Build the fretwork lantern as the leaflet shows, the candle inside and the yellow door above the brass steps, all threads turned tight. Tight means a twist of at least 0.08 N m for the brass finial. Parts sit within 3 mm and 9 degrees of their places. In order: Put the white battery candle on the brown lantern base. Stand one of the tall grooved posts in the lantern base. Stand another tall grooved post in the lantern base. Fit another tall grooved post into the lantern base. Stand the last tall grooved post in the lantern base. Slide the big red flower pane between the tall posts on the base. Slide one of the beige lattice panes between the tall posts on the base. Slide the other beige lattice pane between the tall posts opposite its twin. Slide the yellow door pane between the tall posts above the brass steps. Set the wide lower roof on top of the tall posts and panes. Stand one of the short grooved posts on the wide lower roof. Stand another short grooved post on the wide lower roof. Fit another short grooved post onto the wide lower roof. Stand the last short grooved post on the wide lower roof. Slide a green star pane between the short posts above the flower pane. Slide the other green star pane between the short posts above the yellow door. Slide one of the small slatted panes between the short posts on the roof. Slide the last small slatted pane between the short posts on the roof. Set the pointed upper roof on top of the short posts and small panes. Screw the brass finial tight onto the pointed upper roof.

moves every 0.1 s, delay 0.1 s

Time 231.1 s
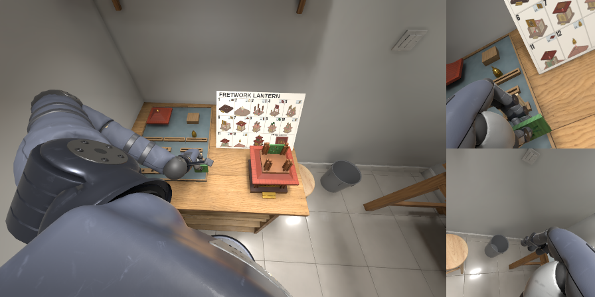C555 R628557290500600500557500582096t515488623i521606624m504606625r487607622l472604602e611496190 L477658338520598501505500400001t515463624i524447625m506446626r490458556l478459551e402569328 E535556

L545470510
L546469508
L546470505
L546469503501501500500
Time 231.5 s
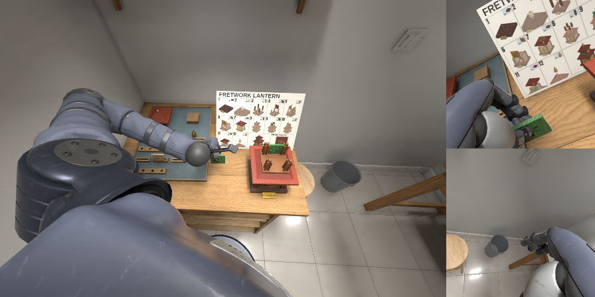C555 R628557290500600500557500582096t515488623i521606624m504606625r487607622l472604602e611496190 L496645343520598502504501400001t515463624i524447625m506446626r490457556l478458551e413574335 E535556

L545469501
L545469499e546505517
L545469496e549502516
L546469494e551501513
